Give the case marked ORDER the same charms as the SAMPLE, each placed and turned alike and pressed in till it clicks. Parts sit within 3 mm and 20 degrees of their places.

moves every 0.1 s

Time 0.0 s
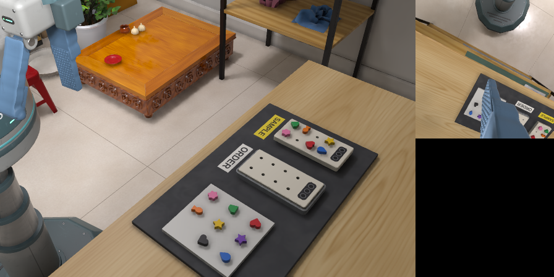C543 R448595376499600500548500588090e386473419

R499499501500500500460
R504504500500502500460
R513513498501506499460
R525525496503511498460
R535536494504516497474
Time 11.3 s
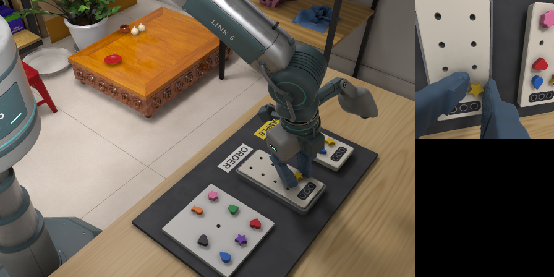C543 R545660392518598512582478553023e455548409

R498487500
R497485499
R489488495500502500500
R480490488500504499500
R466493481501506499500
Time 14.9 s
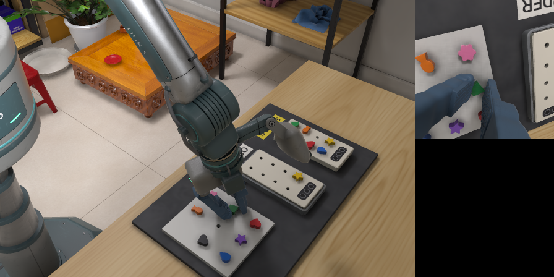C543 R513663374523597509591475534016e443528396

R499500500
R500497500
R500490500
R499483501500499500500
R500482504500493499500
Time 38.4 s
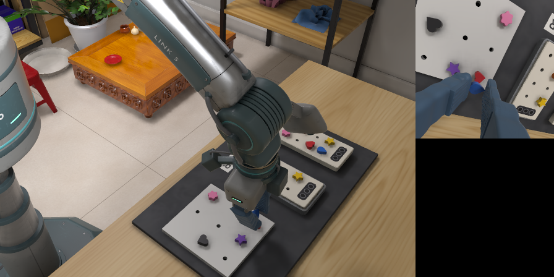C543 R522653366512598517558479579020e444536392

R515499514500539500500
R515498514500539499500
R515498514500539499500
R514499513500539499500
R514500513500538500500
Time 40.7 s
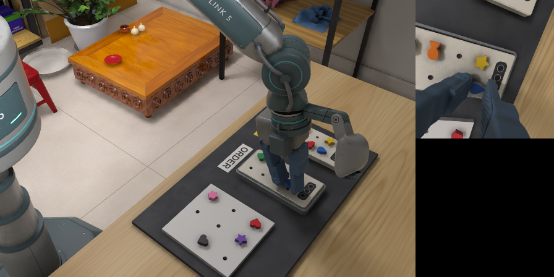C543 R540658381516598486575479437020e454540412

hold
hold
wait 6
R498500500
R497502500
R497504500
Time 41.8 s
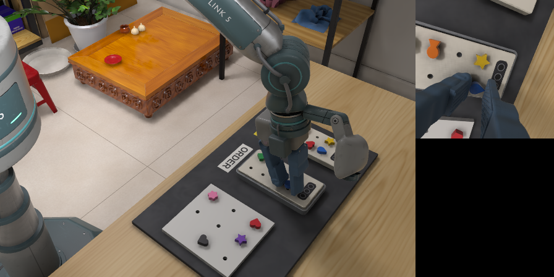C543 R540659381516598486575479437020e454541411

R498504500
hold
R499500500
hold
hold
R499502499500499500490
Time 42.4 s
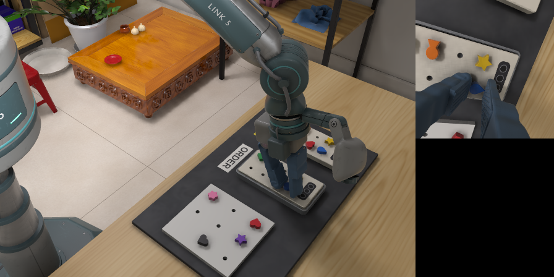C543 R540660381516598486575479437020e454542411

R499504499
R499507499
R499509499
R500510499
R500508499
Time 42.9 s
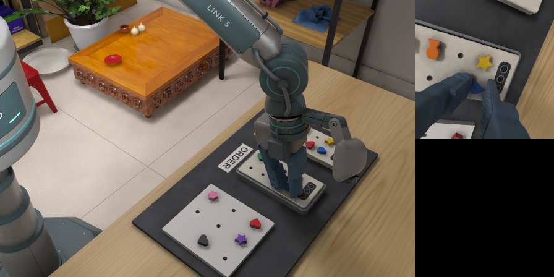C543 R540660381516598486575479438020e454543411

R499503499
R499498499
R498496500
R498494500
hold
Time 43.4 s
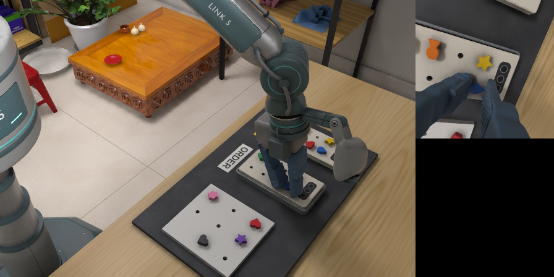C543 R540660381516598486575479438020e454541411

hold
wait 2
R498500500
R498502500500500500510
R498502500500500500505
hold
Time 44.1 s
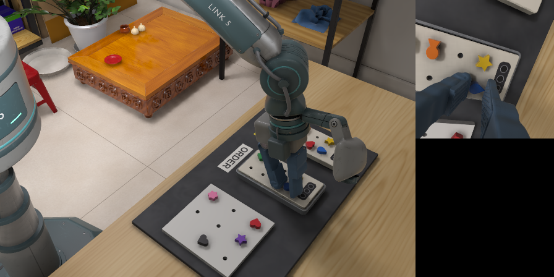C543 R540660381516598486575479438023e454541411

hold
R498499500
R499496500
R499491500
R499487500
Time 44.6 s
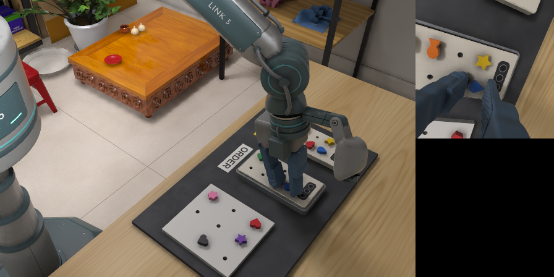C543 R540659381516598486575479438025e454541411

R497485499
R491488493500496500500
R484490485500492500500
R475493475500486499500
R469495470500483499500
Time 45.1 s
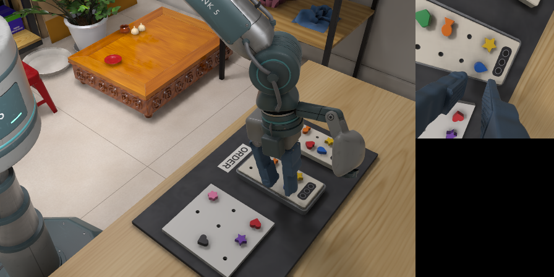C543 R536654377517598487580479444025e450533408

R468501469500483500500
R473507474500485500500
R480510482500489500500
R487508488500493500500
R493504495
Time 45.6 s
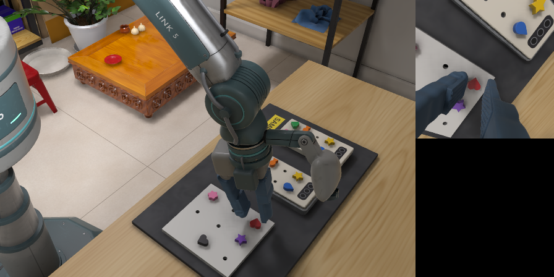C543 R523657364521598493592478467025e445530399

R497501498500499500500
hold
hold
R501502499
R502506498
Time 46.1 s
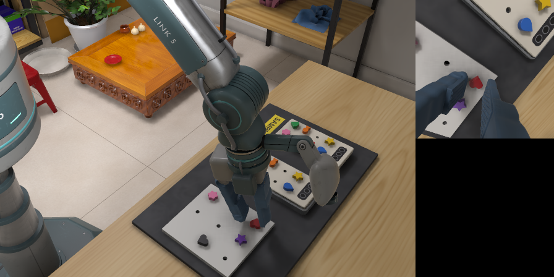C543 R523659363521598493592478467025e445530398

R502510499
R499510500
R498507501
R498505501500499500496
R498503501
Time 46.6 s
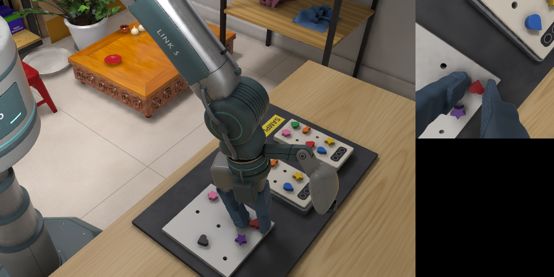C543 R523663363520598493592478468024e446534398

R499502500500500500490
R499502500
hold
R500501500
R500499500
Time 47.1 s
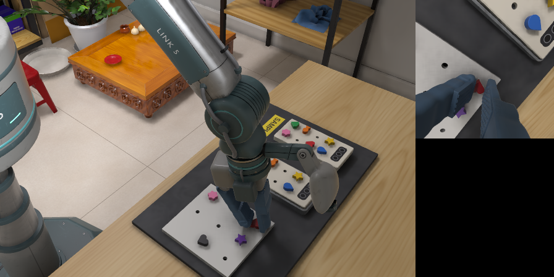C543 R523662363520598493592479468014e446534398

R500493500
R500486501499499499500
R501482506499492499500
R504483513500484500500
R507486521500474500500
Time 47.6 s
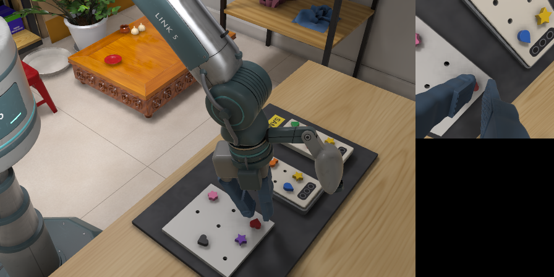C543 R524656366521598496596478482014e445530399

R510487527500466500500
R510491530500461500500
R511496531500461500500
R511499530501461500500
R510500529501462500500
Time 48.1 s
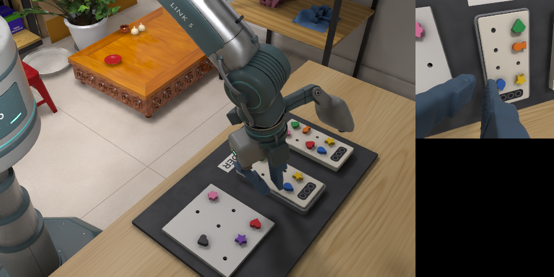C543 R530654381519598509586479546014e447531403

R508502526501465500500
R506504523500471500500
R505503516500480500500
R503503510501487500500
R500505504
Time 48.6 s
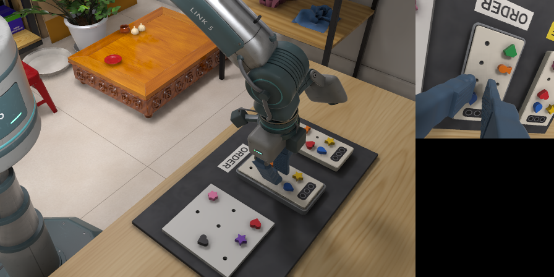C543 R534656390513598516562479576014e451537406

R498508501501498499500
R498506500500500499500
hold
R499499500
hold
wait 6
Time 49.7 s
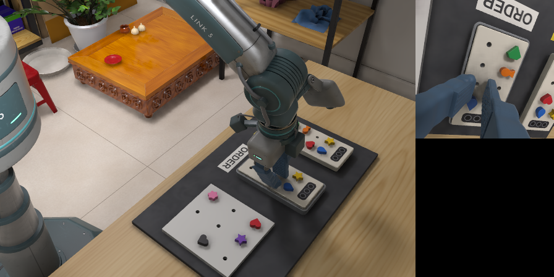C543 R534658390514598517561478576014e451539405

R499492500500500500511
R498486499500501500500
R496486494500507500500
R493491488500516500500
R491494480500527500500
